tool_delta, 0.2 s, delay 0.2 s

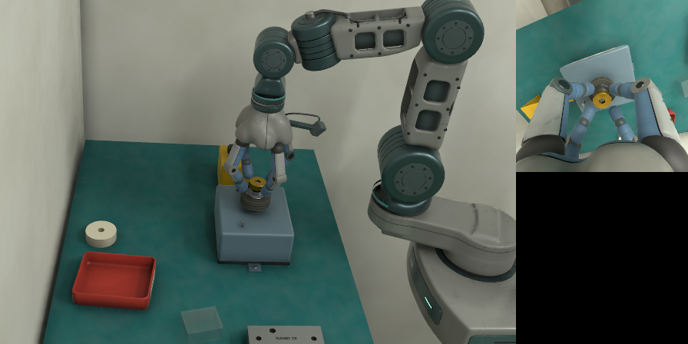R 80 727 1077, 0 100 0, -84 0 -54, 44, tips 0 -31 157, 31 0 157, 0 32 157, -31 0 157. Base. Camera 870, 6 55 83, 99 -11 0

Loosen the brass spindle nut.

R500500500501500602501t500500500i500500500m500501500r499500500 B500500500
